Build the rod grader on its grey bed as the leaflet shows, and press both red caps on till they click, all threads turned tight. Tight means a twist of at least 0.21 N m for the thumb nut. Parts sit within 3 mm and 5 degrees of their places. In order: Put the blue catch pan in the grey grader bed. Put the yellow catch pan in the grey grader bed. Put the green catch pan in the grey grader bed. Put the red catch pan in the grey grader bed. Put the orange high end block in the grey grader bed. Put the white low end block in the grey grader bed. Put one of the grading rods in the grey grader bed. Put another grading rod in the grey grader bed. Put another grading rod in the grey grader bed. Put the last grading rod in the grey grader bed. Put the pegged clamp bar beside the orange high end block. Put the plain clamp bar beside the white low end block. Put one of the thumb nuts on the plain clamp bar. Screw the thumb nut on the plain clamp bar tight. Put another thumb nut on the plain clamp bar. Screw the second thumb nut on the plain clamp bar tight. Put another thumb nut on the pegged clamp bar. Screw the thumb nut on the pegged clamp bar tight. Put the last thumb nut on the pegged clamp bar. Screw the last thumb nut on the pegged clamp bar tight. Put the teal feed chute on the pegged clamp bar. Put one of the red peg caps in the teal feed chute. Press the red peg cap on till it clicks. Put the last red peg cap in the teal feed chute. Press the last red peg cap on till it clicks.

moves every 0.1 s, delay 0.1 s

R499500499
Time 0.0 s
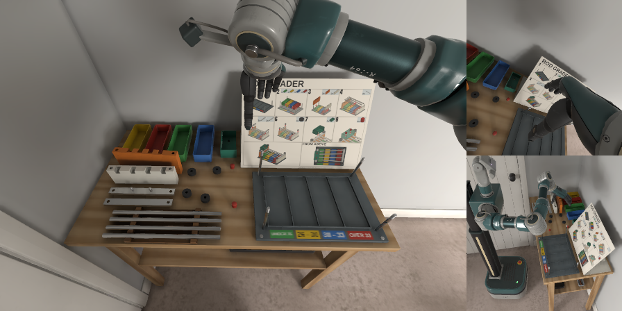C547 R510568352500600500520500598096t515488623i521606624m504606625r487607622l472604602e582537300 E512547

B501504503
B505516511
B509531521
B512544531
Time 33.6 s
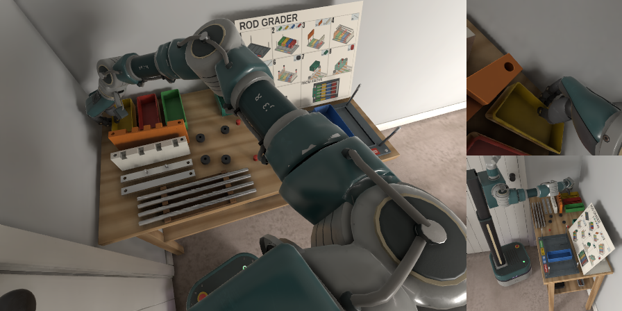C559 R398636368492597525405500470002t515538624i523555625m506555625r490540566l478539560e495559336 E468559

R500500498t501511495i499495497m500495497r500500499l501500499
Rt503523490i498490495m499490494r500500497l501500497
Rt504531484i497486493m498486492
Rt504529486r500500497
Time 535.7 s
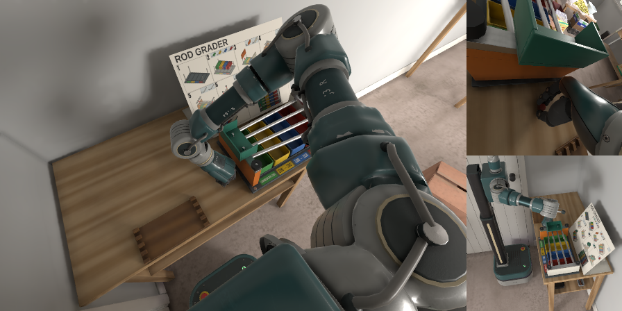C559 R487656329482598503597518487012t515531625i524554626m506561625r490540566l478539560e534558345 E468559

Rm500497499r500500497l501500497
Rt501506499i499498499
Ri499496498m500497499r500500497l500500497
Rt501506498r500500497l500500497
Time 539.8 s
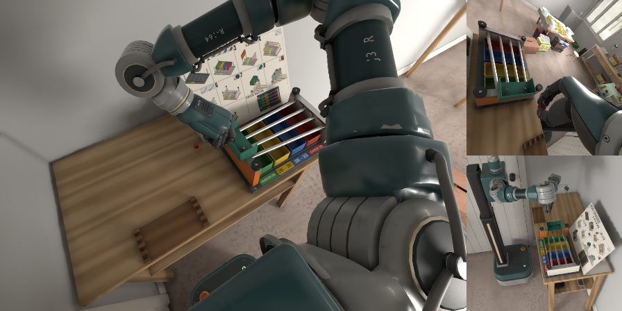C559 R489605328500600501599500486008t515534624i524555625m506559624r490543556l478542551e537529341 E468559

R499500498
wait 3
R500497499500498501500
R501494501500496502500
R504492508500494503500
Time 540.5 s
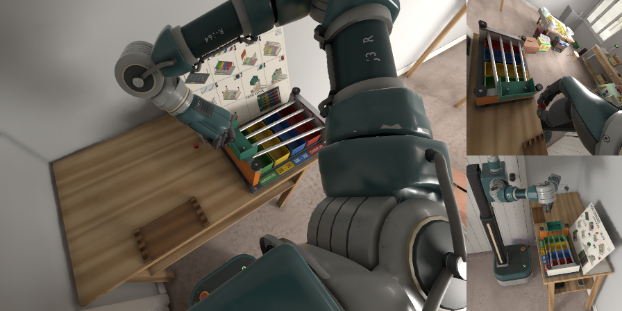C559 R488605328499600500599501487008t515534624i524555625m506559624r490543556l478542551e537529341 E468559

R509493516500492504500
R514498527500489505500
R518504534501487507500
R518513534500487507500
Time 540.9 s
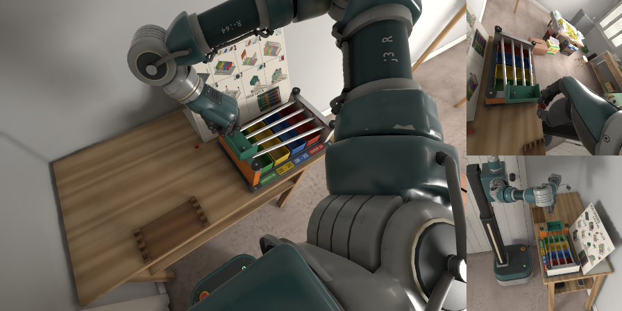C559 R492603336493600500600507500008t515534624i524555625m506559624r490543556l478542551e546530341 E468559

R515519529500488506500t502508498i499496499
R509519521500490505500t502510498m500495498e518510497
R505517512500493504500i499495498
R502512504501496502500
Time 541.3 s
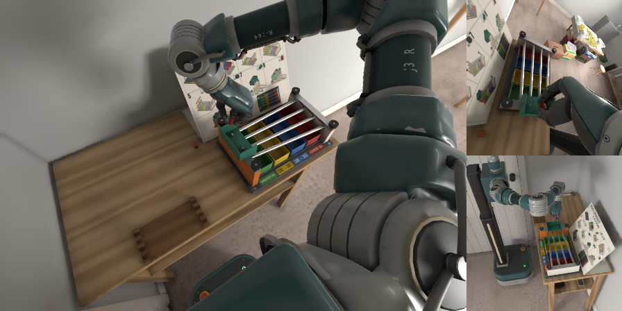C559 R498609348484599497597516517008t515534624i524555625m506559624r490543556l478542551e557535339 E468559

R501508500501498501500t501508498
R500504499t501506498i499497499m499496498
hold
hold
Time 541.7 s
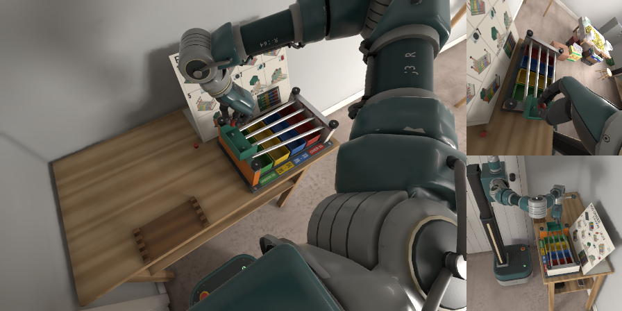C559 R499613350482598497596518521008t515534624i524555625m506559624r490543556l478542551e559536339 E468559

R499499498
hold
hold
hold
R499505498
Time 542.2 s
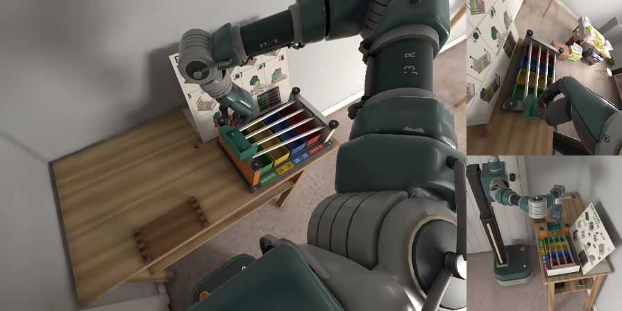C559 R498613350482598497596518521008t516534624i524555625m506559624r490543556l478542551e559536339 E468559

R499512498
R499519498
R499523498
R500521498
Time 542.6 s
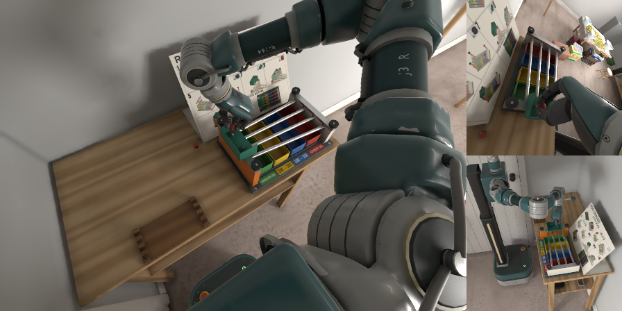C559 R498618350482598497596518521008t516534624i524555625m506559624r490543556l478542551e558538340 E468559

R500514499
R500507499
Rt500508498
Rt500510497i499497499m500498500
